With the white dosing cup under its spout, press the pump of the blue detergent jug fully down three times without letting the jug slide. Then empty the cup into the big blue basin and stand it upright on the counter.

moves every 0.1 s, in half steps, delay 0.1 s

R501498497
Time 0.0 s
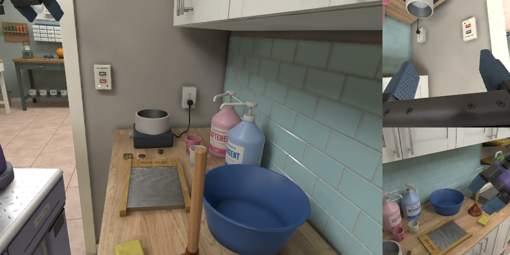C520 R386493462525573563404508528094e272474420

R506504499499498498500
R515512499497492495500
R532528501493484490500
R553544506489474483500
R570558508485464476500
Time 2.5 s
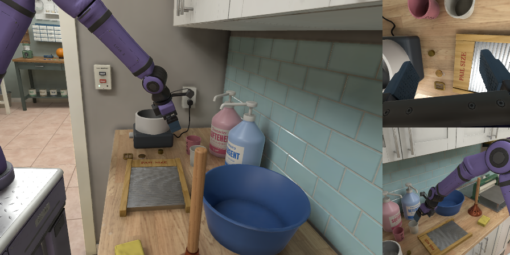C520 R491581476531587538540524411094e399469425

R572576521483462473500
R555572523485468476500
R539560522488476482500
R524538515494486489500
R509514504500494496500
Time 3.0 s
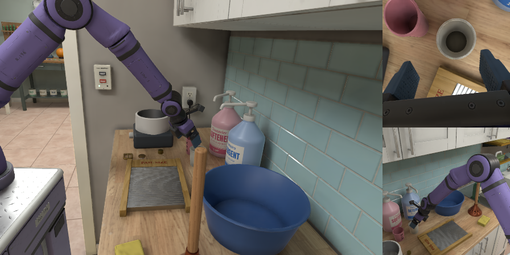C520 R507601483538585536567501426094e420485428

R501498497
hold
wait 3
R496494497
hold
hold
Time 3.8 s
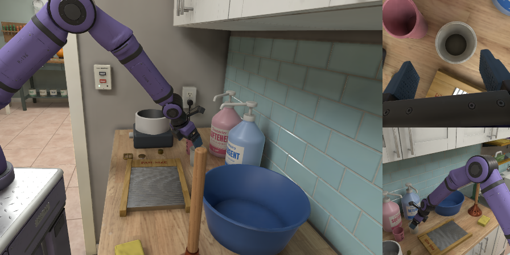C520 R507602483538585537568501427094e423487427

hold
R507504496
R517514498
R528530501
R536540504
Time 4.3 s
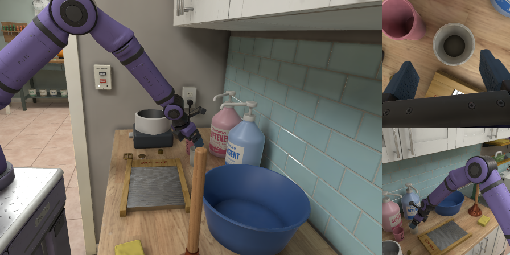C520 R509603482538585536568501427094e424489427

R533546507
R525544514
R518540517499500498500
R515534515
R509524509
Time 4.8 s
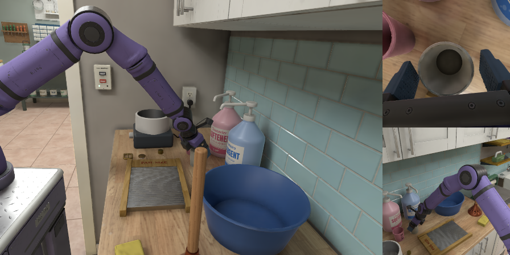C520 R517615486538585536568500427094e433500431

R506514503
hold
hold
hold
R497498499500500500466
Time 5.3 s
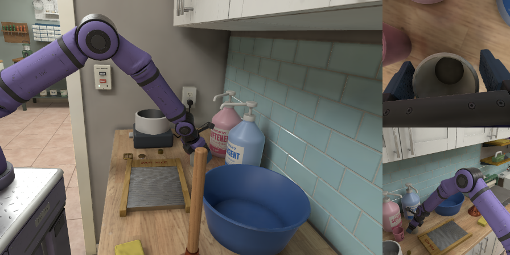C520 R519619487539585536568500427094e435504433

hold
hold
hold
R502492495500502500500
R506482490500504500500
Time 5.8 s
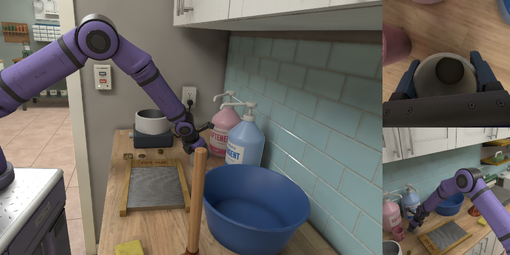C520 R519620488539585536568500427068e435504433

R515476481502508499500
R526478468502514499500
R537486455500520500500
R544492450500524500500
R545498449499524498500
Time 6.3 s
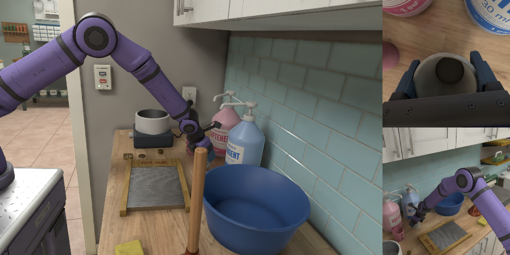C520 R526616480543585531559500419068e434502433

R542500451501522497500
R531506461502518499500
R521512471500514500500
R512514484499508498500
R506510490499504498500
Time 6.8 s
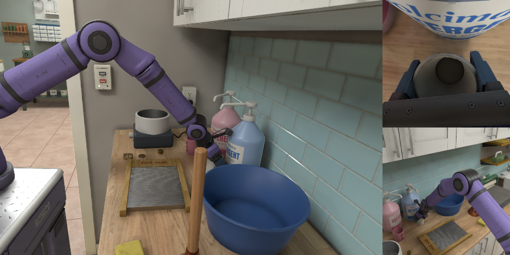C520 R535618470548584524544500410068e436506436

R503506494
hold
hold
R496498497
hold
R498498496500500500526
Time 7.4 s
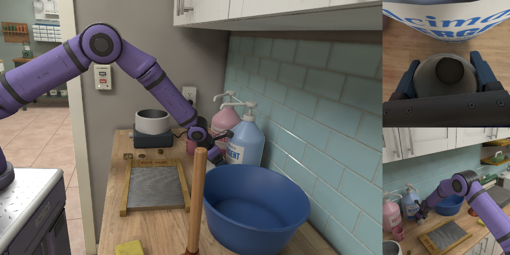C520 R536619469549584523543500410068e437508436

hold
hold
hold
R495492498
R488482495
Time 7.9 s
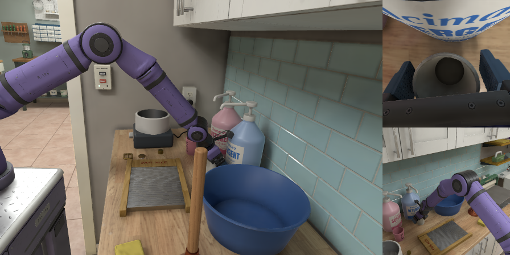C520 R536619469548584523543500410094e437508436

R481464490
R471444484
R461428482502502499500
R460416480
R465412485501504497500
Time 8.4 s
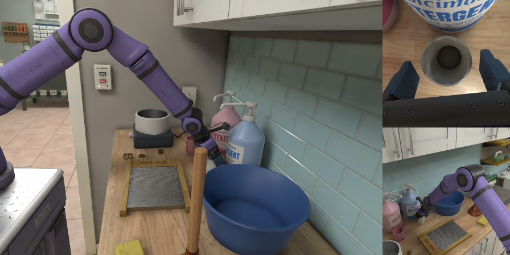C520 R530608466549584523542500409094e431497434

R473408487501508497500
R481406494501510497500
R489404497502512495500
R495402503502514492500
R500400504502516492500
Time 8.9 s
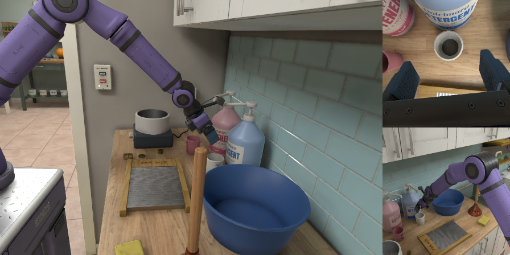C520 R524584464554582520535500406094e415482436

R506400508502516492500
R509400509502518492500
R516402514502518490500
R525408521502516490500
R527422522501512493500
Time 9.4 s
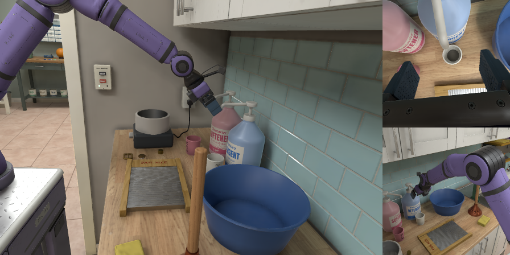C520 R526557467563577513520500402094e401475446

R525442516500510496500
R516464509501506497500
R505482504
R498492496
hold
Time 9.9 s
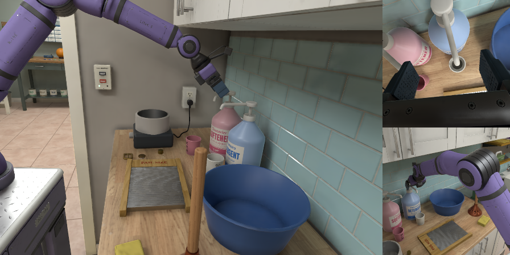C520 R532544471566575508512500401094e400476453

hold
R499498498
R499498498500500500460
R508498498501500497460
R522498499500500496460
R544500502502500495460
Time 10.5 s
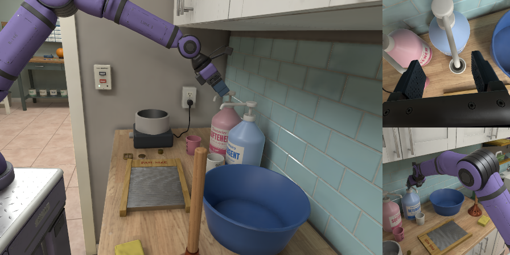C520 R533544471567574508512500401061e401476453

R564502505502500492460
R582502504502500487467
R590502507501500486500
R587504506502500487500
R576506507502500490500
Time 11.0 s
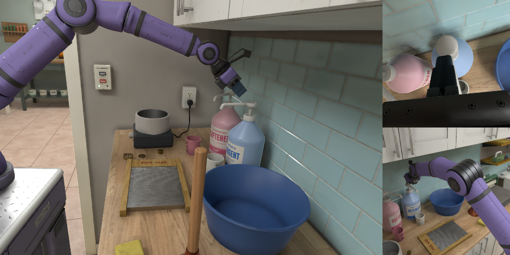C520 R554545473573567509512500401000e414488454

R558508503
R538512503
R517516498501500497500
R502522499
R496528497
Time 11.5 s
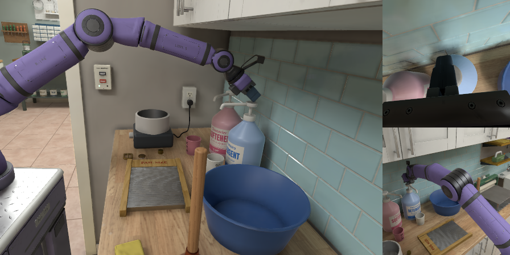C520 R566549475576564509512500401000e426500455

R496542497
R499550498
R497550499
R497546499
R499542498
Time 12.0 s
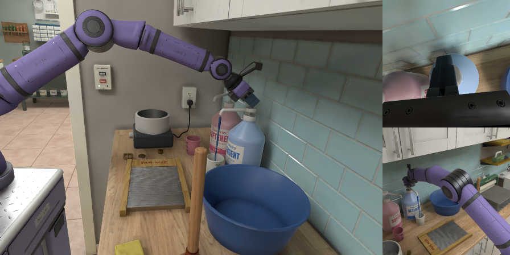C520 R566555474577563510513500401000e426501455

R499538498
hold
R500532500
hold
hold
